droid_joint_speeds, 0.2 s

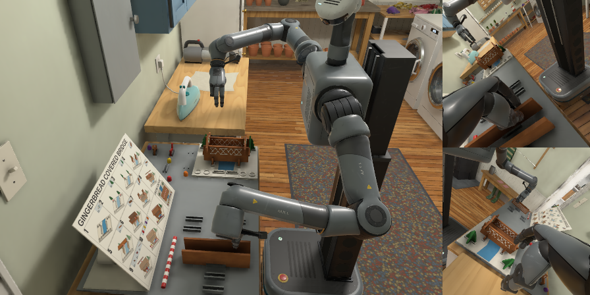R joints 50 95 -44 121 130 -65 -57, 474 -231 1008, 0 1 -100, 0 100 1, 75, tips 17 1 124, 28 92 125, 6 93 125, -13 40 67. L joints -17 53 20 113 96 -98 -80, 368 415 850, -1 0 -100, -1 100 0, 1, tips 17 -37 123, 24 -55 125, 6 -56 124, -13 -40 61. Torso joints 641. Base. Camera 346 1065 1638, 8 -82 -56, -100 -9 -1

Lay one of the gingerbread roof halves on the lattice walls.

[0.07, -0.32, 0.01, 0.21, -0.16, 0.28, 0.42, 0.22, 0.000, 0.000, 0.000, 0.000, 0.000, 0.000, 0.000, 0.000, 0.000, 0.000, 0.000, 0.000, 0.02, 0.03, 0.15, 0.07, 0.38, -0.08, 0.17, 1.00, 0.000, 0.000, 0.000, 0.000, 0.000, 0.000, 0.000, 0.000, 0.000, 0.000, 0.000, -0.009, 0.001, 0.000, 0.000, 0.00]
